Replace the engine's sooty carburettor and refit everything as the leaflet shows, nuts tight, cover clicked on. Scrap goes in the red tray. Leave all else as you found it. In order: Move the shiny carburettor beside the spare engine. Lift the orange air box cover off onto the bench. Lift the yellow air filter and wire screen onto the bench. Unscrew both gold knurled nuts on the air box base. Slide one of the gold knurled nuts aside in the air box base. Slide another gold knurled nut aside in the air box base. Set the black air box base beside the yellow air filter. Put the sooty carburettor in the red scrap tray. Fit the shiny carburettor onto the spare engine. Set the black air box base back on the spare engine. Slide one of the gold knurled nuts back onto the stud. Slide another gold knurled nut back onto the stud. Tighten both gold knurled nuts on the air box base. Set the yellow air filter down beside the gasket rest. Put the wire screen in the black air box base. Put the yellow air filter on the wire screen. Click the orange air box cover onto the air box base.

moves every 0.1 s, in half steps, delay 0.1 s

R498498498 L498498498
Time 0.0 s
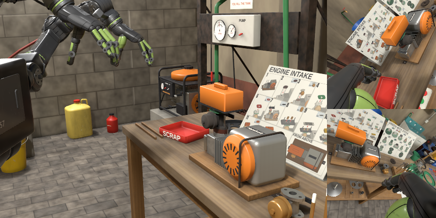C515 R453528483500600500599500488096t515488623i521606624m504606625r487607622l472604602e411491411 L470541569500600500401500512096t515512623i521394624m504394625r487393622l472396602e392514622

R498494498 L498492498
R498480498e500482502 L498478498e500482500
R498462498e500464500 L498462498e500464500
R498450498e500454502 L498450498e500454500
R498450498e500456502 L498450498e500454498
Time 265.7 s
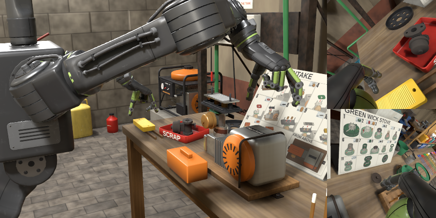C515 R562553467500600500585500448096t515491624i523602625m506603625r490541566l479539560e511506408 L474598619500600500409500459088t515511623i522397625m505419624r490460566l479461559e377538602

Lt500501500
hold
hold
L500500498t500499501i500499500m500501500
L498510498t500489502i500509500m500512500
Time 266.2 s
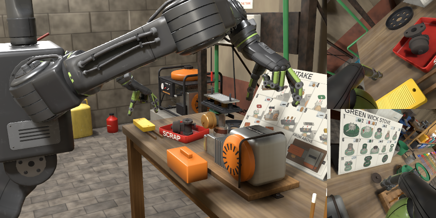C515 R562553467500600500585500448096t515491624i523602625m506603625r490541566l479539560e511506408 L474598619500600500409500459096t515512623i523398626m507394626r490460566l479461559e377538602

L498524496500502500500t500488502
L498532496t500486501i500509499m500511500
L498534498500502500500t500492500i500502499
L498530498i500503500m500505500
L498522496t500503499i500501500m500501500
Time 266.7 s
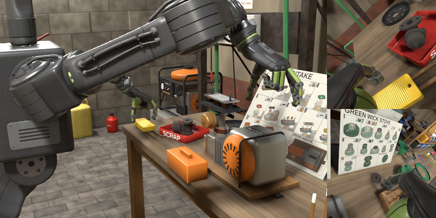C515 R562553467500600500585500448096t515491624i523602625m506603625r490541566l479539560e511506408 L474606619500600500408500460073t515496625i523409625m506408626r490460566l479461559e378539603

L498518496t500501500i500505500m500505499r500499499l500500499
L500514498t500498500i500501500m500502500r500500501l500500501
L500506498t500496500i500501500r499500500l500499500
Lt500494500i500501500m500501500r500500498l500499498
Lt500501500i501500500m500501500r500499500l501500500
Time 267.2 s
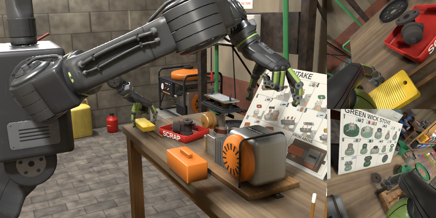C515 R562553467500600500585500448096t515491624i523602625m506603625r490541566l479539560e511506408 L474611619500600500408500460067t515494625i523412625m506412625r490460565l478460559e380540603

Lt500501500m500499500r500500501l500501501
Lt500498499i500505500m500505500
Lt500498499
Lt500497500i500505500
Lt500495500i500505500m500505500
Li500505500m500505500
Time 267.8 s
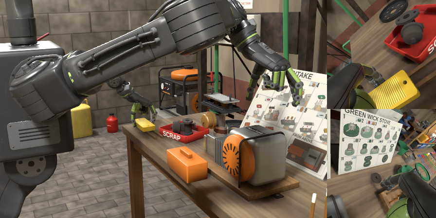C515 R562553467500600500585500448096t515491624i523602625m506603625r490541566l479539560e511506408 L474611619500600500408500460060t515492624i524418625m506417625r490460566l478461560e380540603

Lt500496500i500505500m500505500
Lt500496500i500505500m500505500
Lt499500500i500501500m500502500
Lt500493500i500502500m500502500r500500499l501500499
Lt501486498i499505499m500505498r500500497l501500497
L498494498t502480498i499508499m500507498
